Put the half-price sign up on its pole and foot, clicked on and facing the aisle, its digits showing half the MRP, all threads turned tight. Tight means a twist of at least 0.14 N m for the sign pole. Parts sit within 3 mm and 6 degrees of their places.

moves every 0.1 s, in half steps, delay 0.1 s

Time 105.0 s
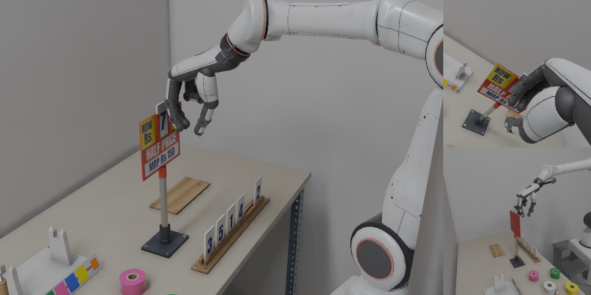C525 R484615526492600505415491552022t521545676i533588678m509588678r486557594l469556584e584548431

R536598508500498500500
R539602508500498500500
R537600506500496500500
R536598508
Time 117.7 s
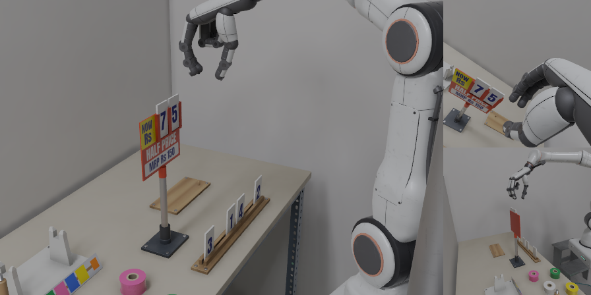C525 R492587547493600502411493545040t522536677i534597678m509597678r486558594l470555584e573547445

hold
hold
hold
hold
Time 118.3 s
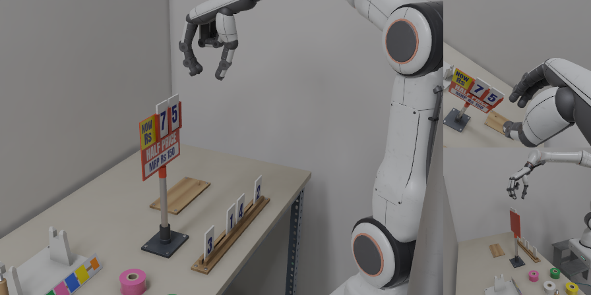C525 R492587547493600502411493545040t522536677i534597678m509597678r486558594l470555584e573547445

done
